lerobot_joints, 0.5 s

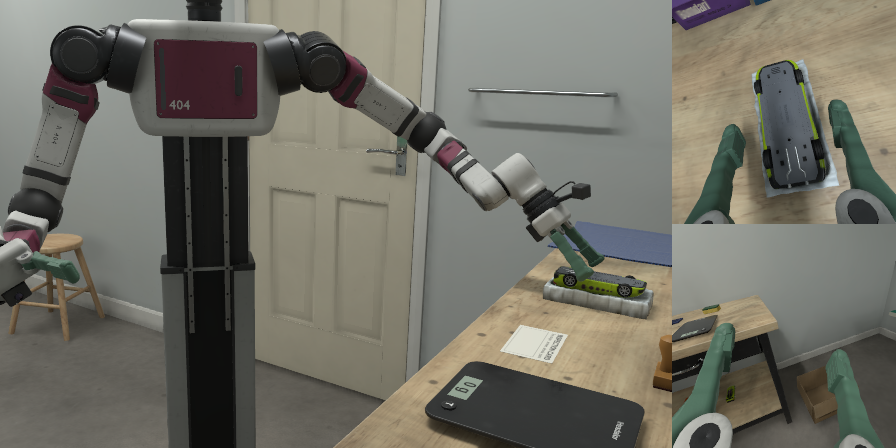R joints 1 19 80 -65 31 -74, 522 -234 1024, 88 47 -7, 40 -81 -42, 100. L joints -20 60 88 21 -39 -118, 338 664 967, 50 49 -71, 71 -71 1, 92. Torso joints 876. Camera 1306 -40 1295, -95 23 -23, 23 97 2
{"right_j1.pos": 0.9, "right_j2.pos": 19.0, "right_j3.pos": 80.4, "right_j4.pos": -65.1, "right_j5.pos": 31.1, "right_j6.pos": -74.0, "right_grip.pos": 100, "left_j1.pos": -20.1, "left_j2.pos": 60.3, "left_j3.pos": 87.5, "left_j4.pos": 20.8, "left_j5.pos": -39.0, "left_j6.pos": -117.6, "left_grip.pos": 92, "t1.pos": 875.7}

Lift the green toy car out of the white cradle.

{"right_j1.pos": 1.1, "right_j2.pos": 18.9, "right_j3.pos": 80.2, "right_j4.pos": -65.2, "right_j5.pos": 31.1, "right_j6.pos": -74.0, "right_grip.pos": 100, "left_j1.pos": -14.6, "left_j2.pos": 56.8, "left_j3.pos": 80.6, "left_j4.pos": 22.0, "left_j5.pos": -37.6, "left_j6.pos": -124.3, "left_grip.pos": 33, "t1.pos": 875.7}
